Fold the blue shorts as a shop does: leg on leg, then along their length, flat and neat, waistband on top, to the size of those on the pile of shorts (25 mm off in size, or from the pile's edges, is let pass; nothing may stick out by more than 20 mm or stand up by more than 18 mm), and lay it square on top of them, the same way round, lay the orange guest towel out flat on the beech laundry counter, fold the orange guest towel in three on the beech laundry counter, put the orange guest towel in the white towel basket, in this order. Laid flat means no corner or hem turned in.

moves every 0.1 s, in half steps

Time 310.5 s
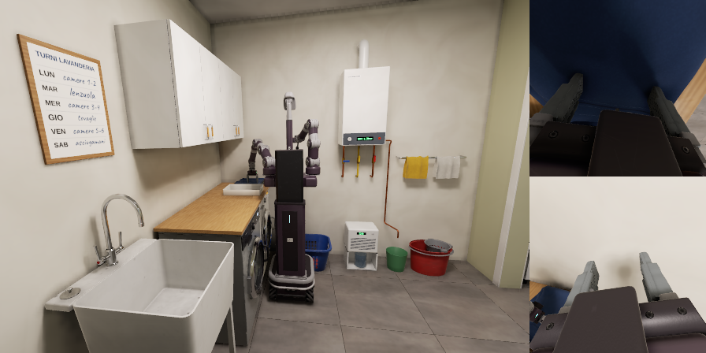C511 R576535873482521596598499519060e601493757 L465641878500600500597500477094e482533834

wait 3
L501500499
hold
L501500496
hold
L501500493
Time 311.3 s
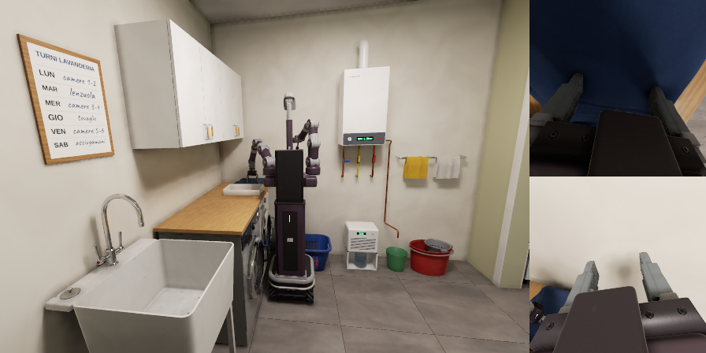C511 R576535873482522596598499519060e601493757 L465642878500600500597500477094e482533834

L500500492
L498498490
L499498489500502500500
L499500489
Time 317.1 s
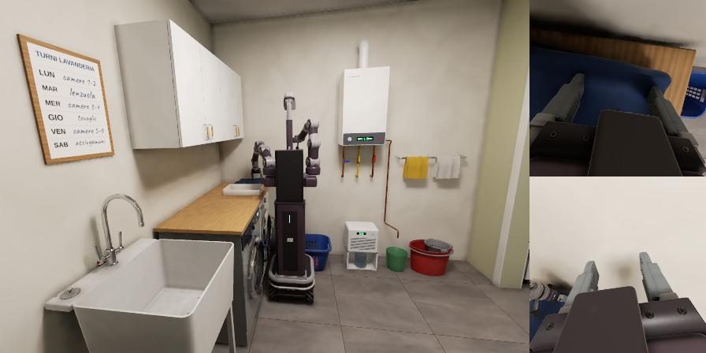C511 R576535873482521596598499519060e601493757 L477638910509594533597499477091e487539839

L506512527
L507510525501500501497
L507508519501500501496
L505506515501500499508
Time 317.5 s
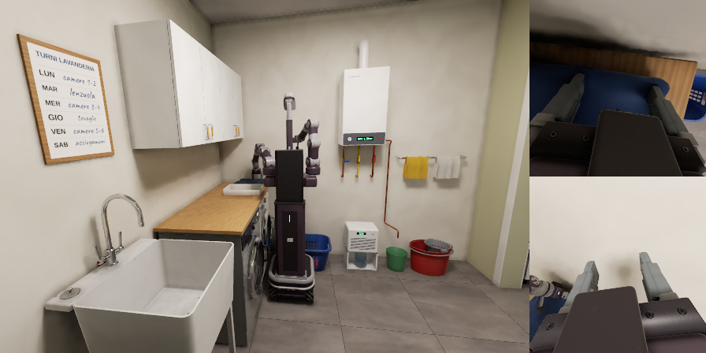C511 R576535873482521596598499519060e601493757 L478641915508594533597499477091e488544842

L505504510501500499500
L503502503
L501500501501500501490
hold
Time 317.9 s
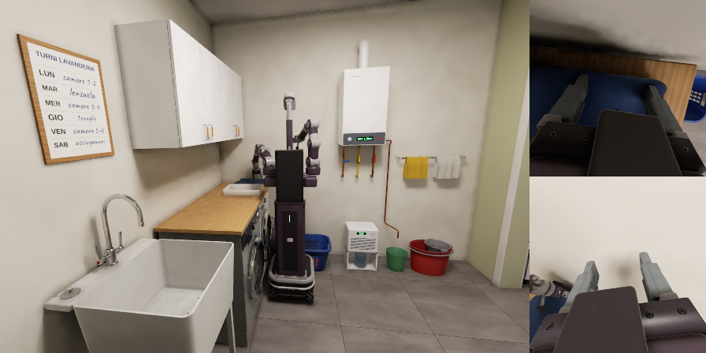C511 R576535873482521596598499519060e601493757 L478641916509594534597499477080e488546843

L501500499500500500510
hold
hold
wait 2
L501502499
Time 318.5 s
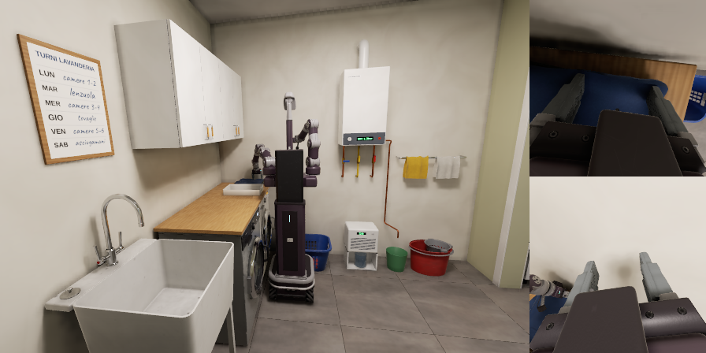C511 R576535873482521596598499519060e601493757 L478641916509594533597499477090e488546843

L501506499
L503506497
L503508497
hold
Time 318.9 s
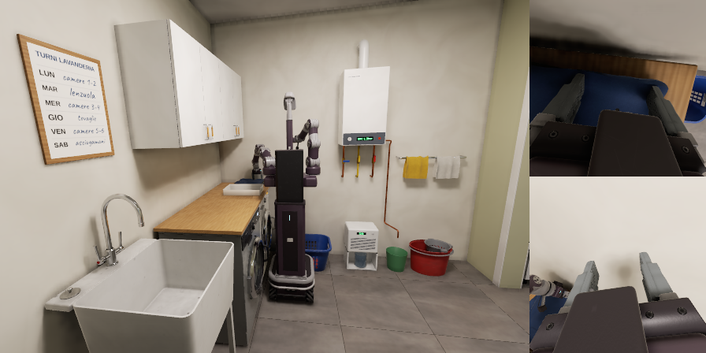C511 R576535873482521596598499519060e601493757 L478641916509594534597500477090e488546843

L500508497
L500510497
hold
L503510497
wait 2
L498492493500500500500
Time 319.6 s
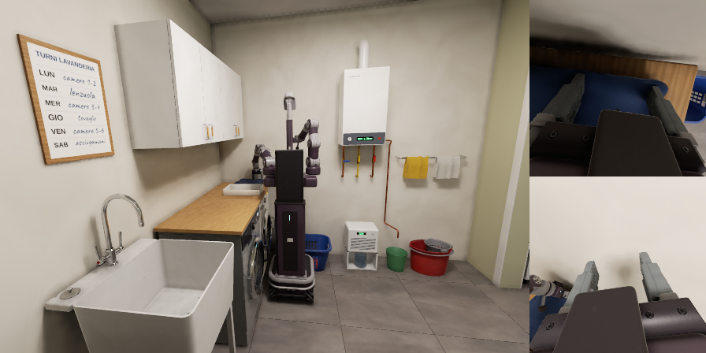C511 R576535873482521596598499519060e601493757 L478641916509594534597500477090e488546843

L496484486
L493478481
L490472478503500500497
L479472481
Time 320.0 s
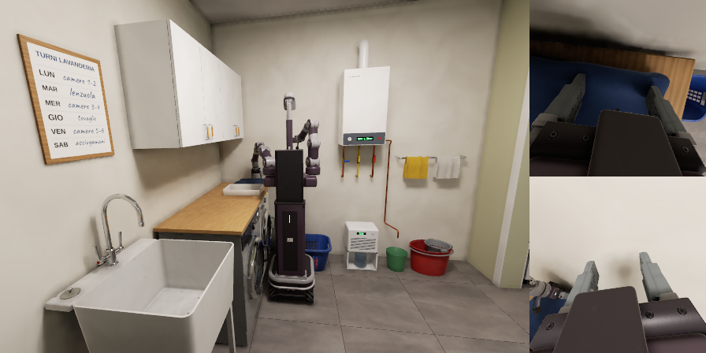C511 R576535874482522596598499519060e601493757 L476637913509593535597500477087e487541841

L466478483503500500500
L448484486503500500500
L433488488504500498500
L424490492
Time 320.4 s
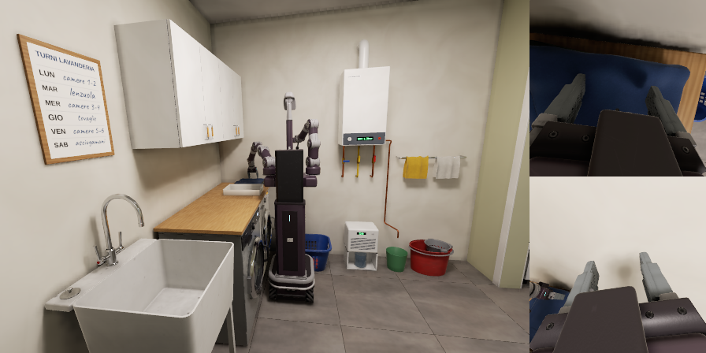C511 R576535873482521596598499519060e601493757 L466634911509592537597500477087e481539838

L423490493503500500500
L432490495504500501500
L442496499503500500497
L454502507
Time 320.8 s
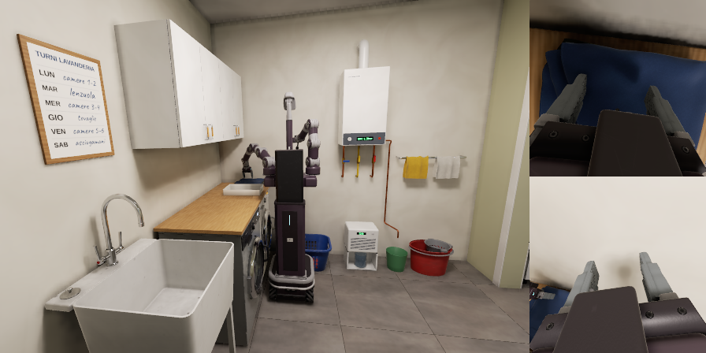C511 R576535873482521596598499519060e601493757 L450633911510592539597499476084e473543836

L465512515
L477518523
L486520525
L496518526
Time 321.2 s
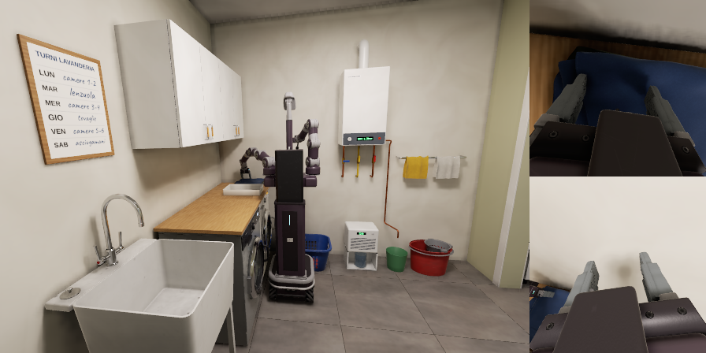C511 R576535874482522596598499519060e601493757 L446638916510592538597499476084e470553838

L503516527
L506514527
L506512527
L506510524
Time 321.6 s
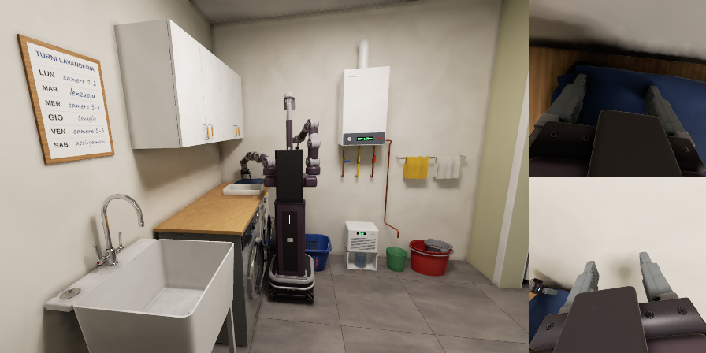C511 R576535873482521596598499519060e601493757 L446641922510592538597499476084e470564841

L505508518
L503504511
hold
L501504501
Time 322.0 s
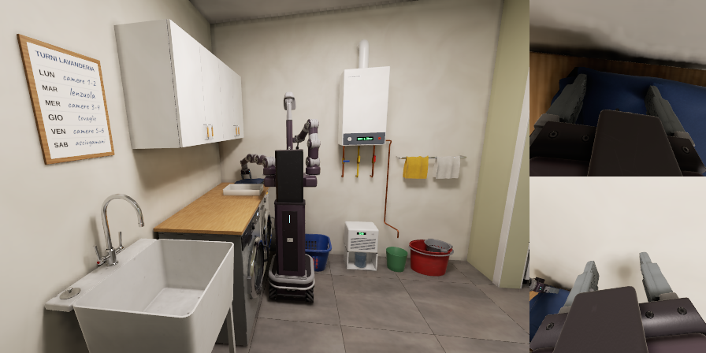C511 R576535873482521596598499519060e601493757 L447641923510592538597499476084e471570842

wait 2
L503506500
L503508500
L503508500
L501510501
L501510501501498501500
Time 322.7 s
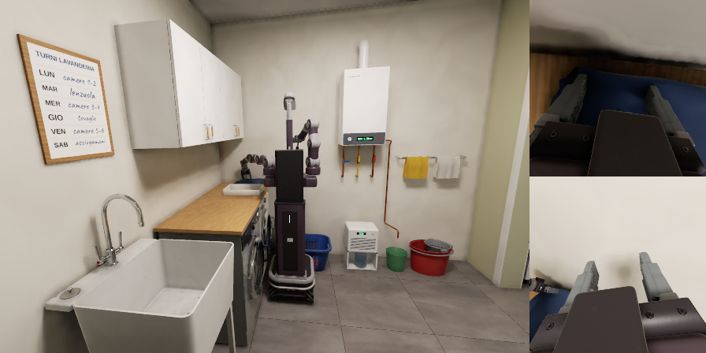C511 R576535873482521596598499519060e601493757 L447641923510592539597499476084e471571842

hold
L503512500
hold
L501512501
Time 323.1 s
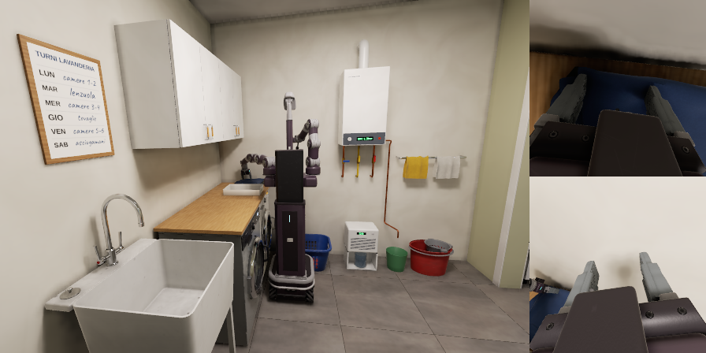C511 R576535873482521596598499519060e601493757 L447641923510591539597499477084e471569842

hold
hold
L501492496
L502484491
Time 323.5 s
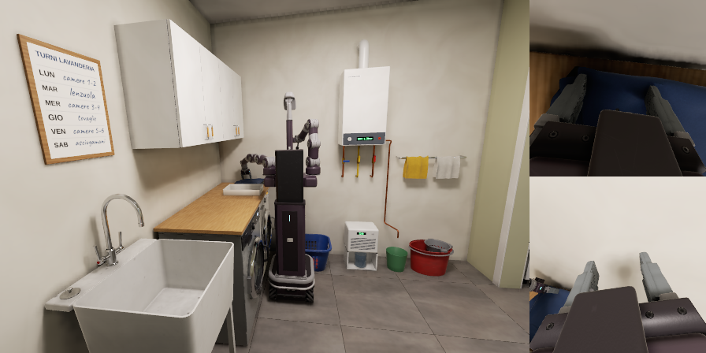C511 R576535873482521596598499519060e601493757 L447641923510591539597499477084e471568842

L501474487
L502464480500500503503
L503456473
L505458464496498502500
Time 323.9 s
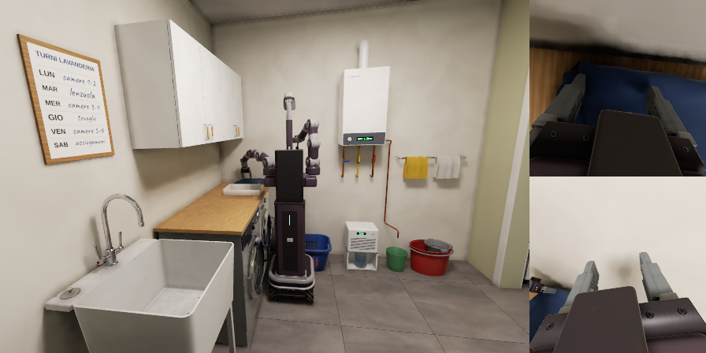C511 R576535874482522596598499519060e601493756 L447635920509591539597501477087e471556840

L505460459492498500500
L507462453490500502500
L508464446490500502500
L509462441490500502503
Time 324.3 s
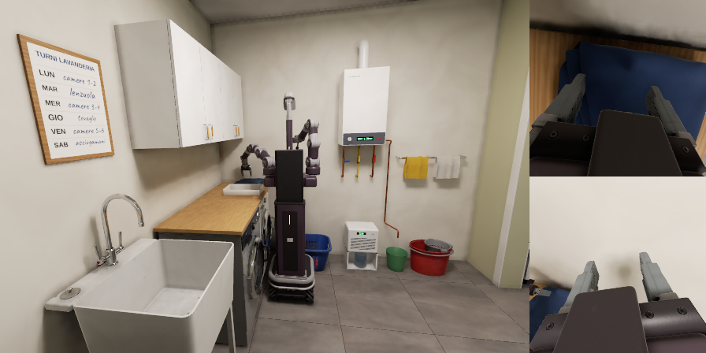C511 R576535874482522596598499519060e601493757 L448627911507594535598501478087e473542836

L511462437492500500500
L510462434493500502500
L509464436490498502500
L508464437490498502500
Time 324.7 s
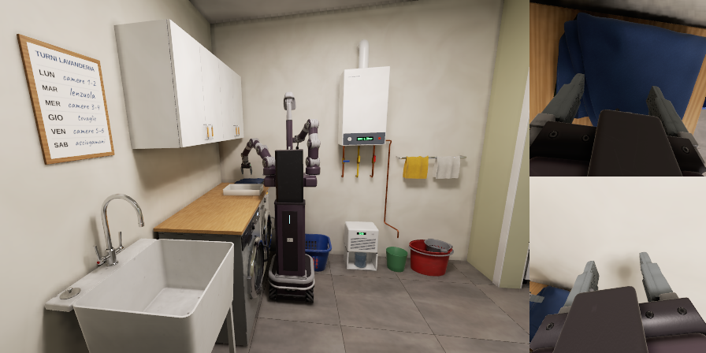C511 R576535873482521596598499519060e601493757 L449620898506595530598501479090e475529829

L508464437487500502500
L509464436486500501500
L508462434485500502500
L507462432485500502500
